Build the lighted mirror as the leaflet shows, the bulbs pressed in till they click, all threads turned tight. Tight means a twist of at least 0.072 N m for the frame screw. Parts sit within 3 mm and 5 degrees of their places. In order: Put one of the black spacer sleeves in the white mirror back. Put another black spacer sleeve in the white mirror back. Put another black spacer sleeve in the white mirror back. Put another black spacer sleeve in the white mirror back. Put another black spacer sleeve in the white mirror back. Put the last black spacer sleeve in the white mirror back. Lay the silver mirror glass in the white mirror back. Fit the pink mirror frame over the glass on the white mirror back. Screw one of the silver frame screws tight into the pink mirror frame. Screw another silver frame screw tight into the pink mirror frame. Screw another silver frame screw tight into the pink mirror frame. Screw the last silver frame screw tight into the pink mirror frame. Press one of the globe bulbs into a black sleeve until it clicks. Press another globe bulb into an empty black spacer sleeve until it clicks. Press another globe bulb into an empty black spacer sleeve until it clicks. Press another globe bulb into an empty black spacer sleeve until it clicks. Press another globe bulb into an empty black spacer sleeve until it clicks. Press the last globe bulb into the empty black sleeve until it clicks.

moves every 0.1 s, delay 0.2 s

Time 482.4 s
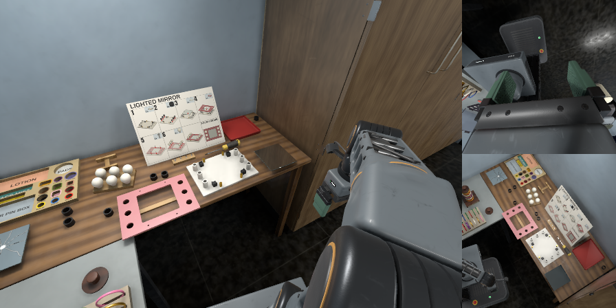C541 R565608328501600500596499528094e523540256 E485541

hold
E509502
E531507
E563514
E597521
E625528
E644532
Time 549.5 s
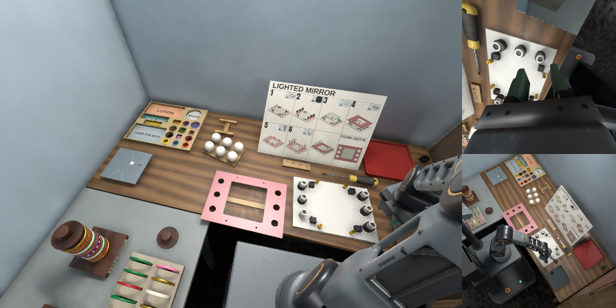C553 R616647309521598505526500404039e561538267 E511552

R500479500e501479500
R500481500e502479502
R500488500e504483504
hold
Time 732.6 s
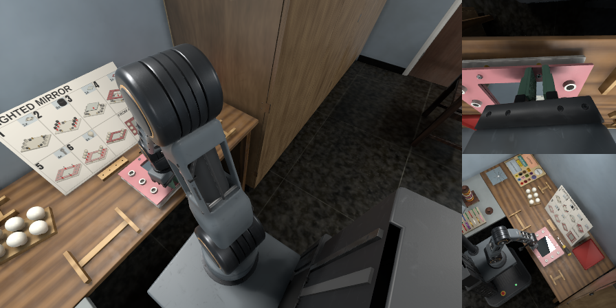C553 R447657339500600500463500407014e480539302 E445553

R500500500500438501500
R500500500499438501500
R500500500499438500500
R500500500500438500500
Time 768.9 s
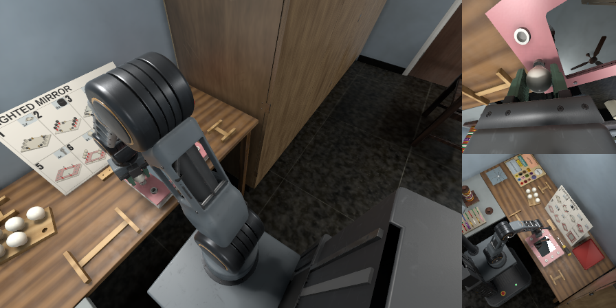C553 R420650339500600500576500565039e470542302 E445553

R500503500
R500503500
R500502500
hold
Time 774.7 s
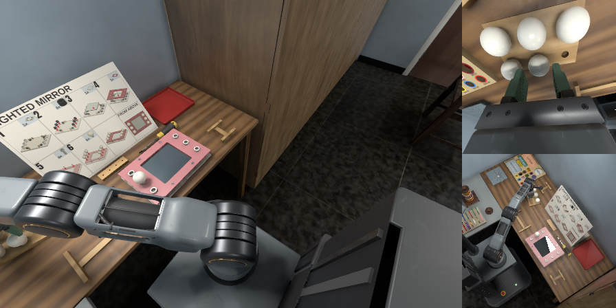C553 R341650291500600500579500561045e424586286 E445553

R500516500
R500517500
R500517500
R500513500
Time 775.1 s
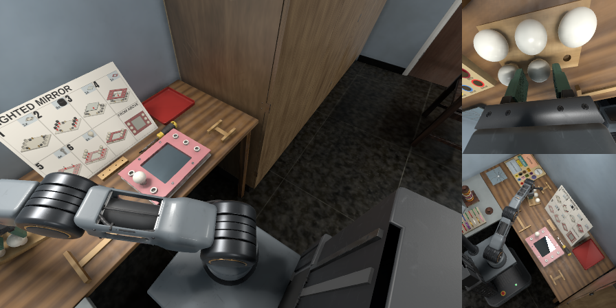C553 R341655291500600500579500561045e424587286 E445553

R500507501500500501500
hold
hold
R500500500500500500493
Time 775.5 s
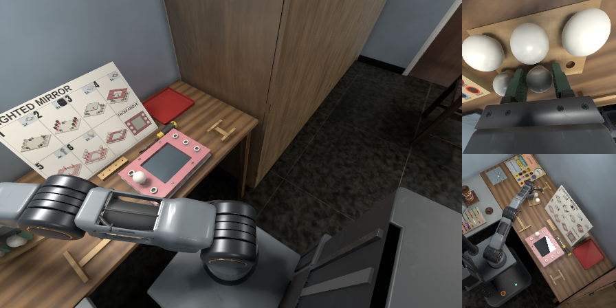C553 R341659291500600500579500561045e423589286 E445553

hold
hold
R500500500500500500493
hold
R500500500500500500493
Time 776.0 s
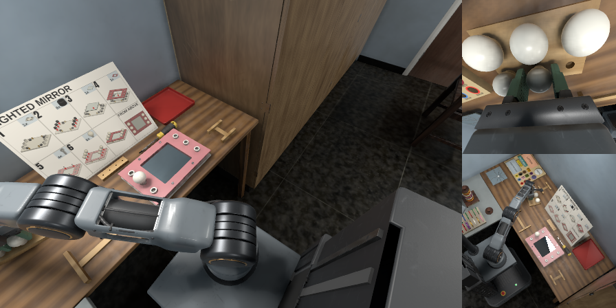C553 R341659291499600500579501561041e423589286 E445553

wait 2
R501491500
R503481501
R515470506
R529466513
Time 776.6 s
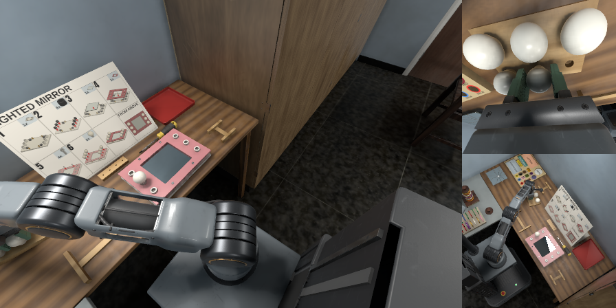C553 R341657291499600500579501561039e423588286 E445553

R542463519500499500500
R549464521
R553467522
R556471523
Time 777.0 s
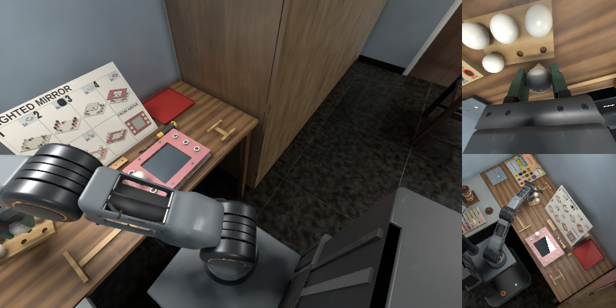C553 R354643297499600500578501562039e432570288 E445553

R558481525500499499500
R560490526
R561496527
R561499527500499499500
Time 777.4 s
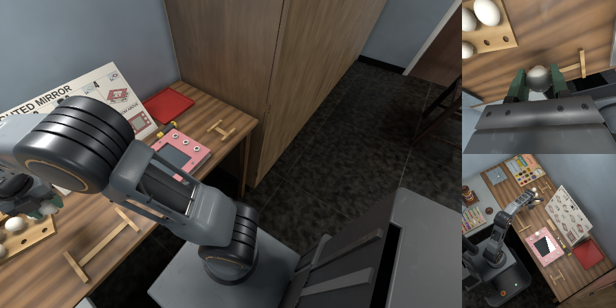C553 R377633307499600500578501563039e451551291 E445553

R562504527
R561508526
R560513526501499499500
R558516526
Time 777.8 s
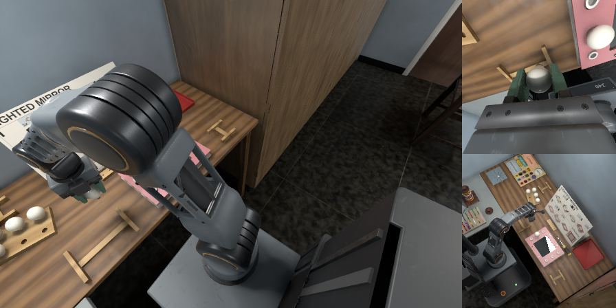C553 R403634318499600500577501564039e469541292 E445553

R554518524
R548519521
R531519514
R515519507
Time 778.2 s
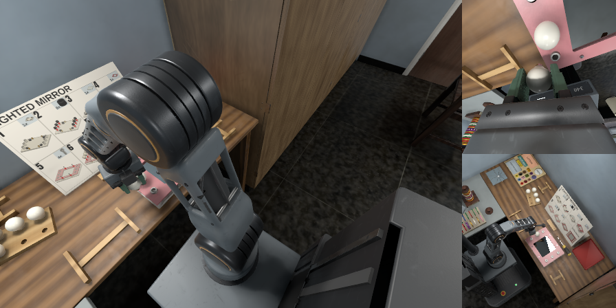C553 R426641328499600500577500564039e480537293 E445553

R504512503
R501505501
hold
hold
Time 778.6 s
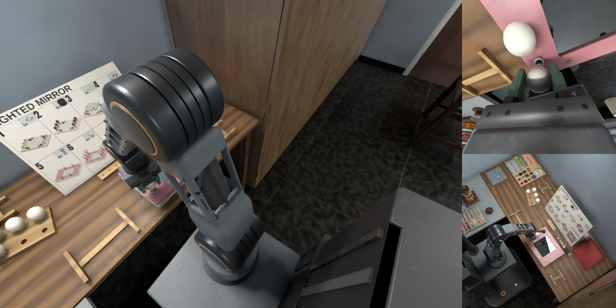C553 R432647331500600500576500564039e481538295 E445553

hold
R500502500
R499505500
R499505500
R500504500
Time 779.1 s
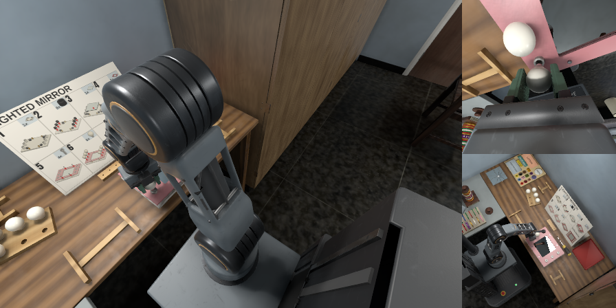C553 R432647331500600501576500564039e480538295 E445553

R500503500
R500503500
R500503500
R500504500
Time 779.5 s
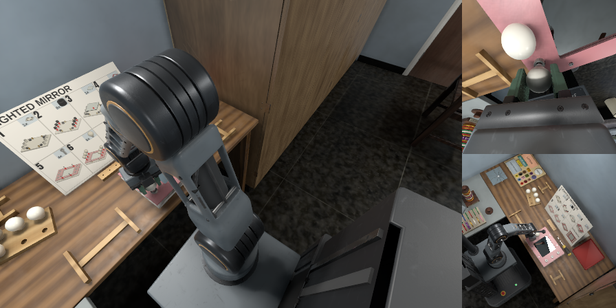C553 R432649331500600500576500564039e479538296 E445553

R500505500
R500500500
hold
hold
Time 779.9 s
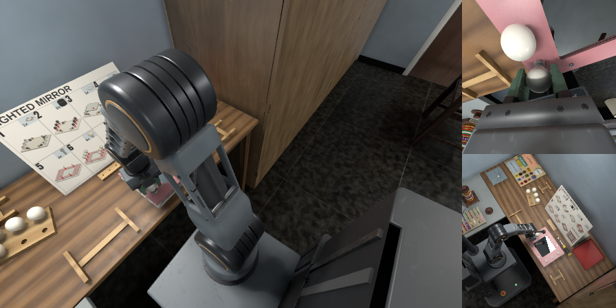C553 R432650331500600500576500564039e478538297 E445553

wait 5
R501500501
hold
hold
R500501500
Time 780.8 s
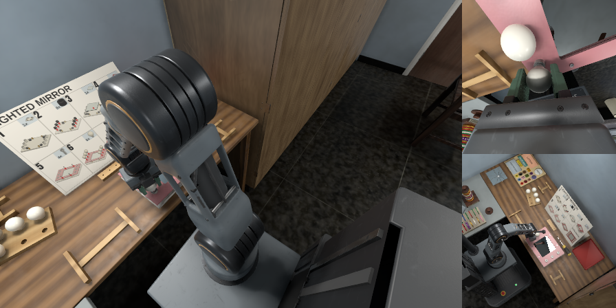C553 R432650331500600500576500564039e479538296 E445553

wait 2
R500502500
R500503500
R500504500
R500506500
R500504500
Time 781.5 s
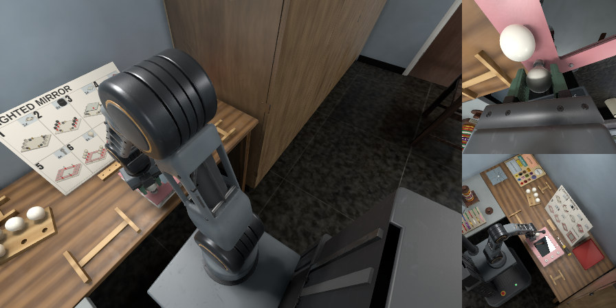C553 R432650331500600500576500564039e478538297 E445553

hold
hold
R500500500
R500503500
R500505500
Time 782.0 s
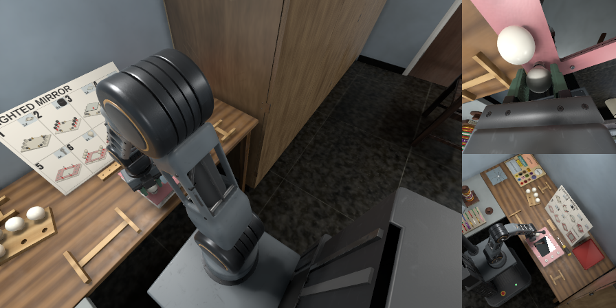C553 R432651331500600500576500564039e477539297 E445553

R500507500
R500509500
R500512500
R500514500
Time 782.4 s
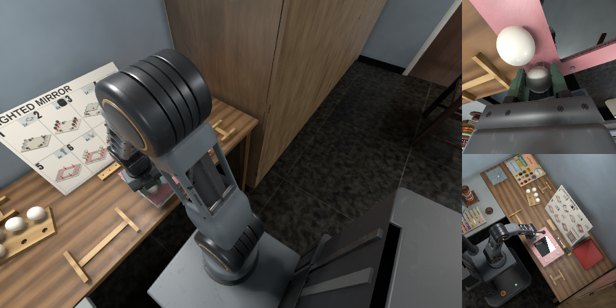C553 R432652331500600501576500564039e476539298 E445553

hold
hold
R501509499
R501505499
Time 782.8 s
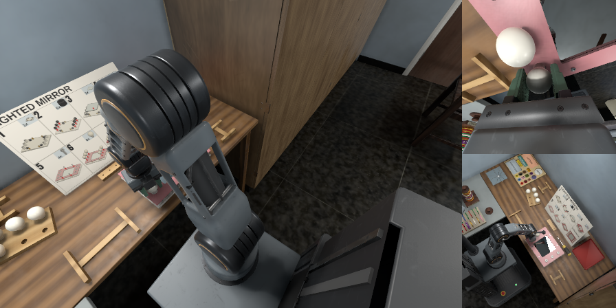C553 R431653332500600501576500564040e476539298 E445553

R501501499
R501498499
R501497500
hold
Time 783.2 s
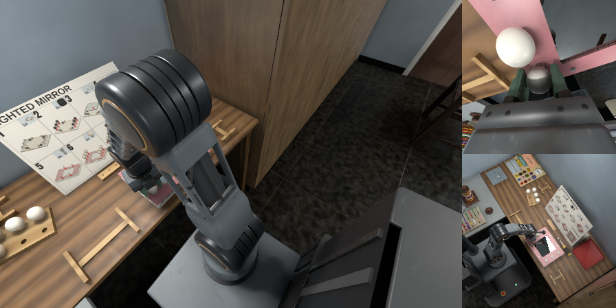C553 R432653331500600501576500564039e477539298 E445553

R500497500
hold
R500500500
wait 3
R501500500500500500510
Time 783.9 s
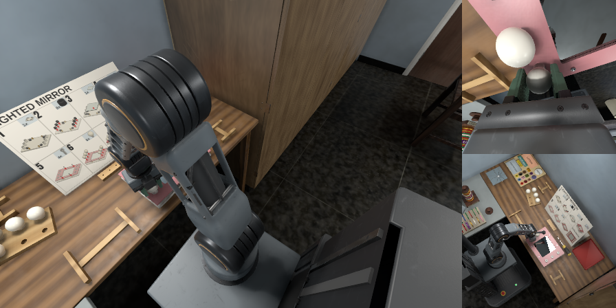C553 R432653331500600500576500564039e477539298 E445553

R501500500500500500509
hold
hold
R500499500
R499493500
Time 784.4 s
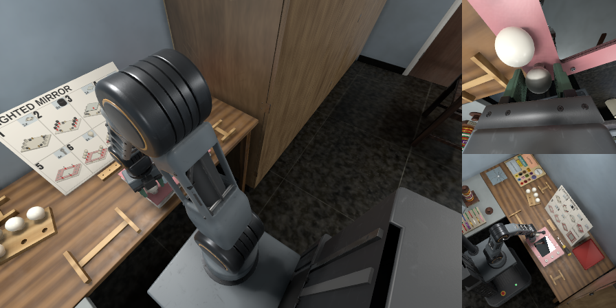C553 R432653331500600500576500564048e477539298 E445553

R499486500
R499478500
R500473500
R500468500
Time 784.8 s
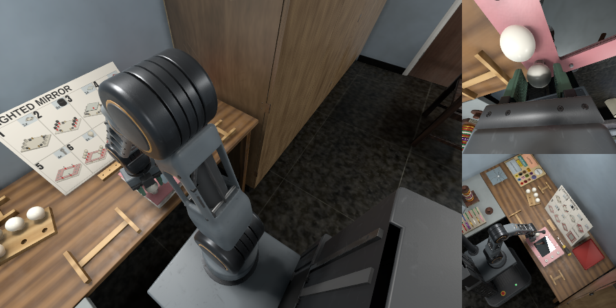C553 R432649331500600501576500564048e478538296 E445553

R500466500
R500471500
R500478500
R500488500
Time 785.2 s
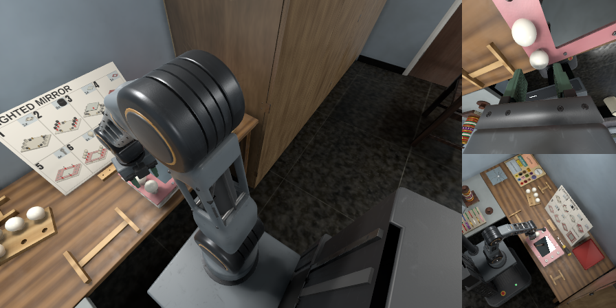C553 R432635331500600501577500564048e486536291 E445553

hold
hold
hold
B497500500
B486500500
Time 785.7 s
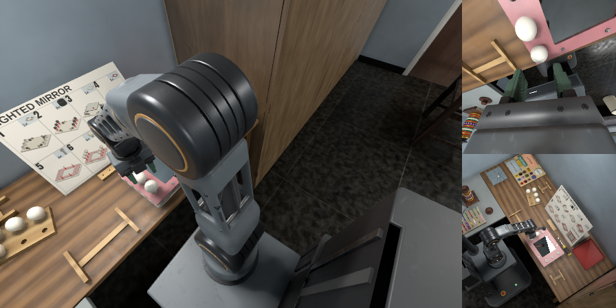C553 R432631331500600501577500564048e489535288 E445553

R500500500500499500500 B472500500
B463500500
B465500500
B479500500
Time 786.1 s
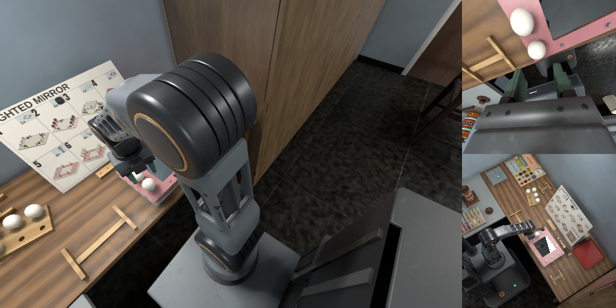C553 R432631331500600500576500565048e489535288 E445553

B493500494
B500500480
B501500465
B500500460
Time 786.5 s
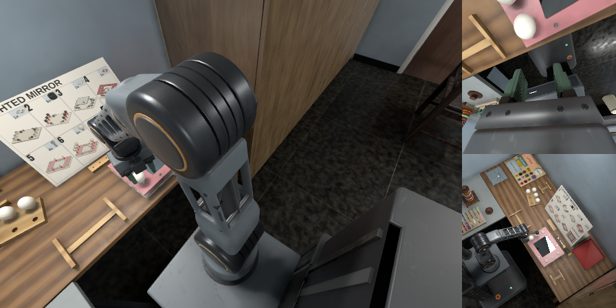C553 R432631331500600501576500565048e489535289 E445553

B500500470
B502500487
B512500499
B527500503
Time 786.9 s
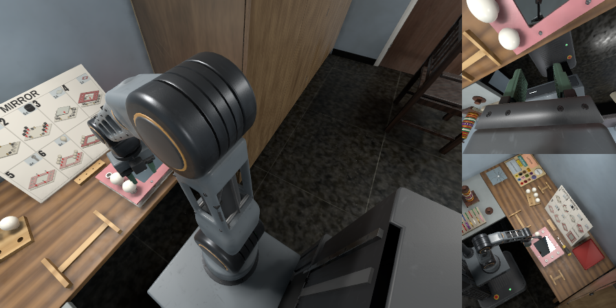C553 R432631331500600501576500565048e489535289 E445553

B543500502
B553500501
B558500500
B558500500
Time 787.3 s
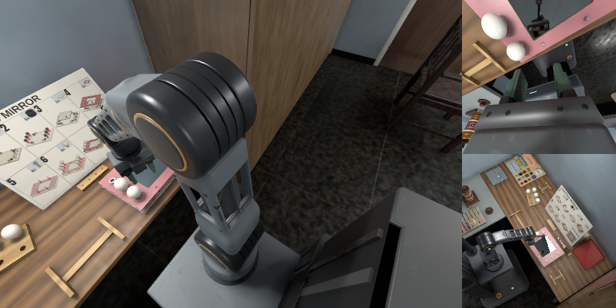C553 R432631331500600501576500565048e489535289 E445553

R500500500 B553500500
B542500500
B527500500
B511500502
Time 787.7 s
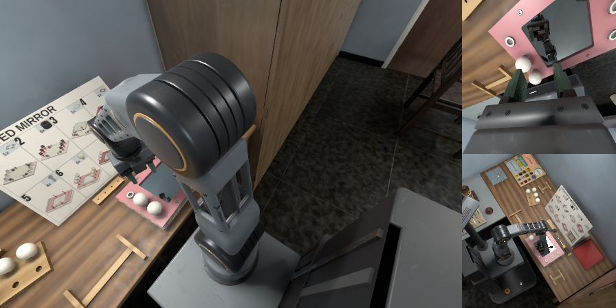C553 R432631331500600501576500565048e489535288 E445553

B502500512
B499500527
R500500499 B500500539
B500500536
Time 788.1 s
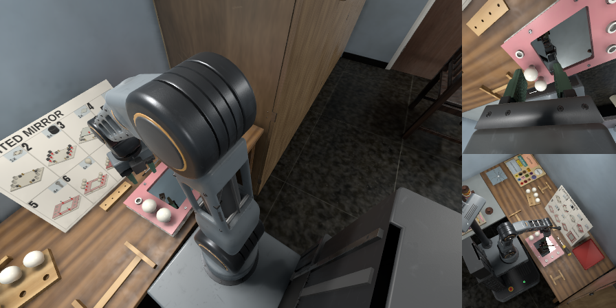C553 R432631331500600500576500565048e489535289 E445553

B500500520
R500500501
hold
hold
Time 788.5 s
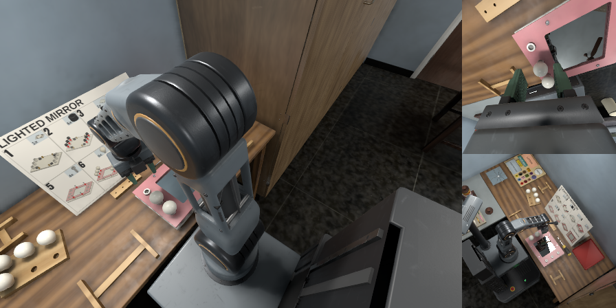C553 R432631331500600501576499565048e489535289 E445553

hold
hold
hold
E501500
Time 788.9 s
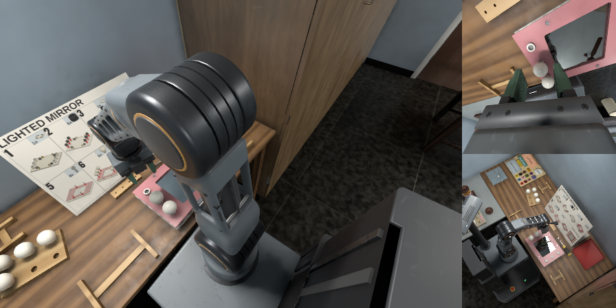C553 R432631331500600501576500565048e489535289 E445553

E515500
E543500
E579500
E610500
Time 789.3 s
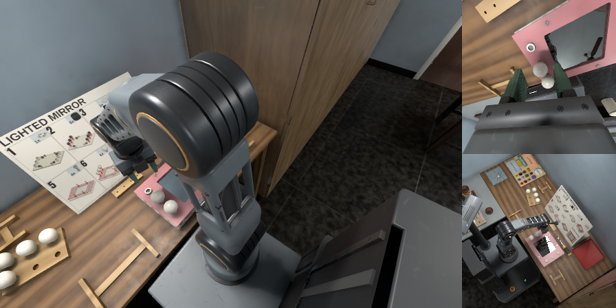C553 R435631333500600501578500563048e491535289 E447553

E628501
E630501
E614501
E584500
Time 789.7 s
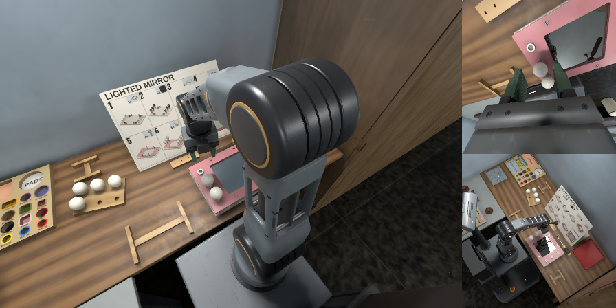C553 R484631351500600500597500524048e516535287 E472553

hold
hold
hold
hold
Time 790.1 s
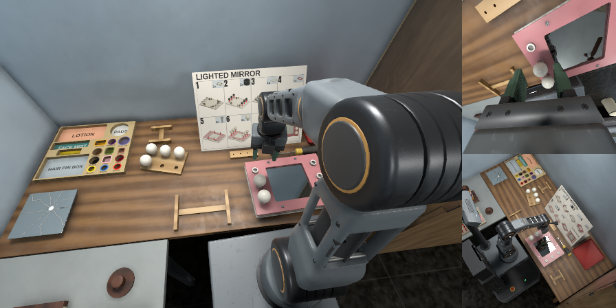C553 R526631349500600500599500489048e534535278 E492553

hold
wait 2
R491501501
R481503503
R467505506
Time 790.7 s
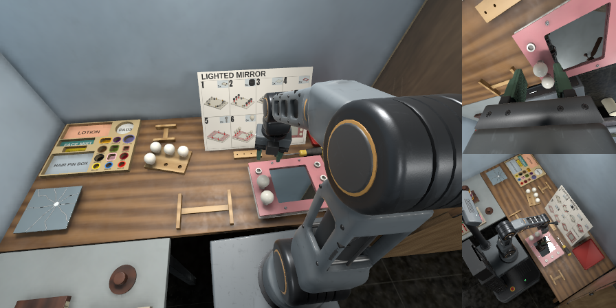C553 R527631348500600500599500488048e535535277 E493553

R456506508500501500500
R445508509
R439509509
R437509510
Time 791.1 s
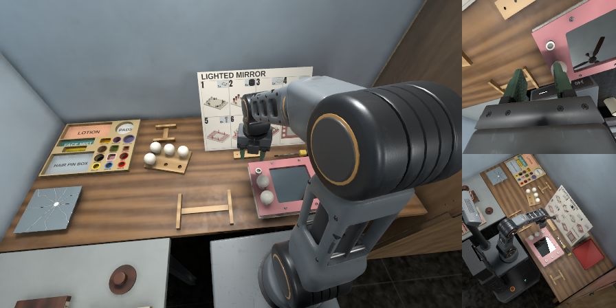C553 R512633351501600500599499487048e532536282 E493553

R437509510
R437509510500501501500
R436509510
R436510511
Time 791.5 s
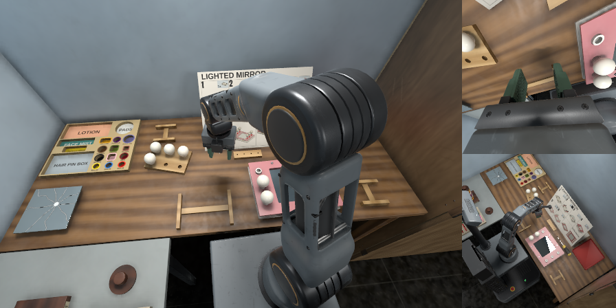C553 R486637354501600500599499487048e522540292 E493553

R437510511500501500500
R437509510
R436509510
R436510511
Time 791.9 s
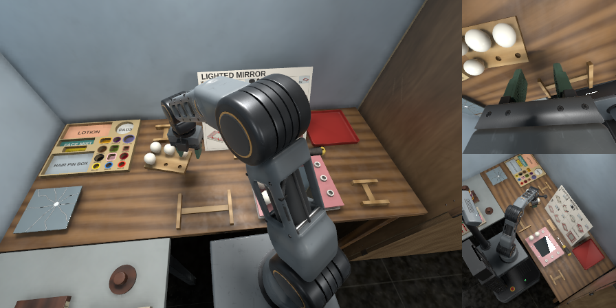C553 R460641358501600500599499485048e508548301 E493553

R437510511500501501500
R441509510
R449509508
R466512506
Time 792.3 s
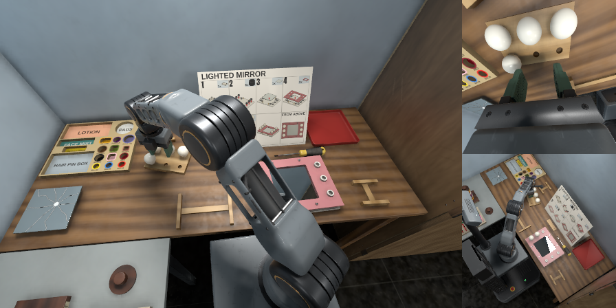C553 R433645362501600500599499485048e492562308 E493553

R483515504
R495510502
R499504501
hold
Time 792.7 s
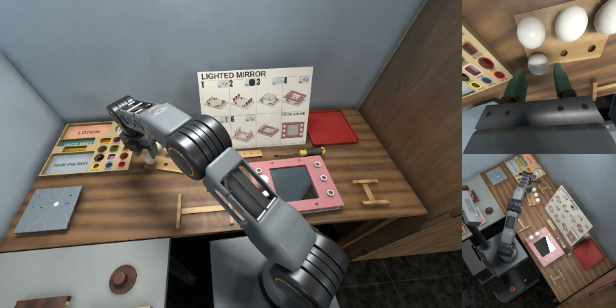C553 R421650364501600500599499484048e483576311 E493553

hold
R500505501
R501511501500501501500
R501516501
R501517500
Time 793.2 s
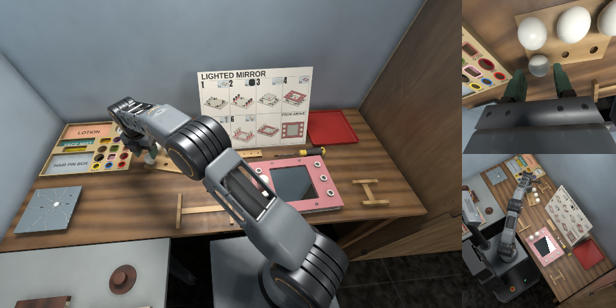C553 R421651364500600500599500484048e482577312 E493553

R500516500
R500513500
R500507500
hold
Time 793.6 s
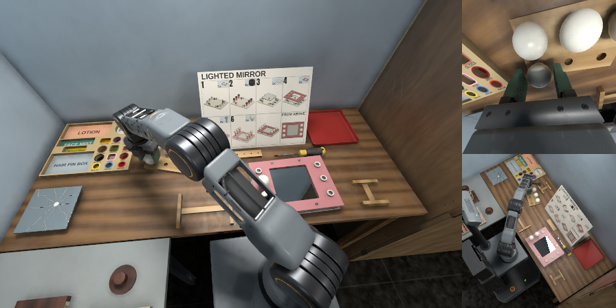C553 R421658365500600500599500484048e482579313 E493553

hold
R500500500500500500493
hold
hold
R500499500500500500493
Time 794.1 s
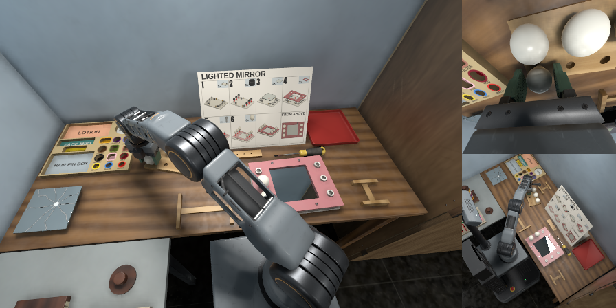C553 R421659365499600500599501484048e481580313 E493553

R500499500500500500493
hold
R500500500500500500493
hold
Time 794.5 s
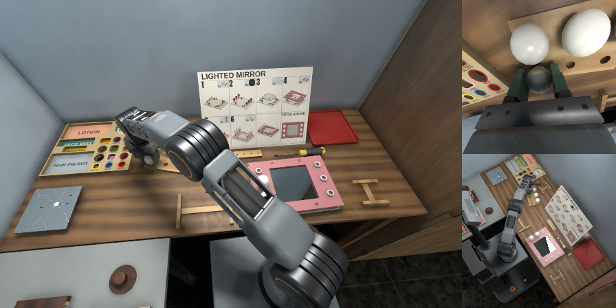C553 R421659365499600500599501484040e481580313 E493553

hold
R501491500
R504481499
R517473498
R533470496500499500500
R548469494
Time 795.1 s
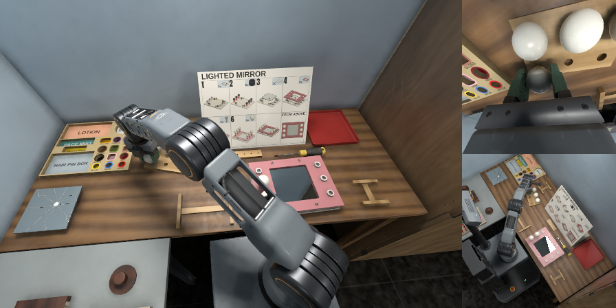C553 R422656364499600500599501484039e482578312 E493553

R557471492
R561475491500499499500
R563479492
R564486492
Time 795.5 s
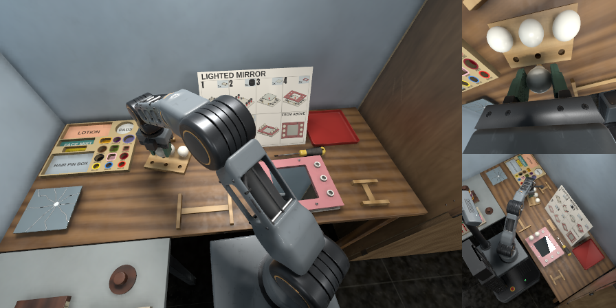C553 R439644362499600500599501485039e495560307 E493553

R565493491499499499500
R566497491
R566499492500499500500
R566502492500499500500
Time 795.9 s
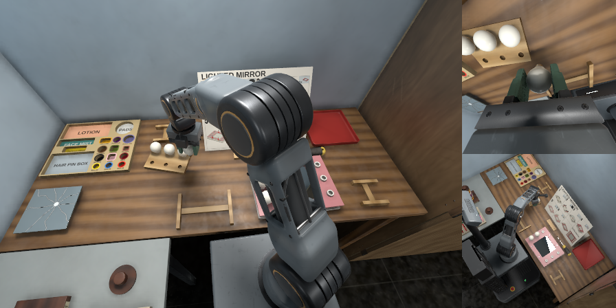C553 R466638359499600500599501486039e510547300 E493553

R565504491
R566507491500499499500
R564508492500499499500
R560510492500499499500
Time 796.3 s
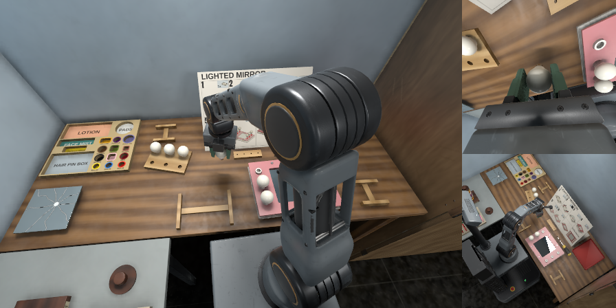C553 R493638356499600500599501487039e523540293 E493553

R553510493
R535513496
R518516499
R507513500
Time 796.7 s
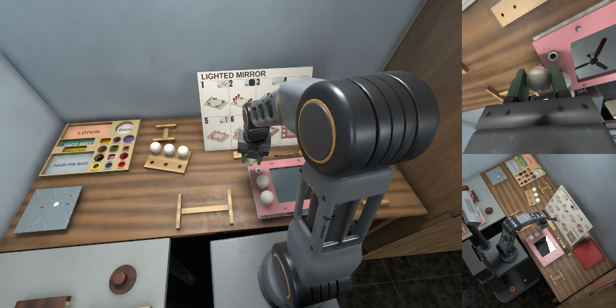C553 R517642352499600500599501488039e531538289 E493553

hold
hold
hold
hold
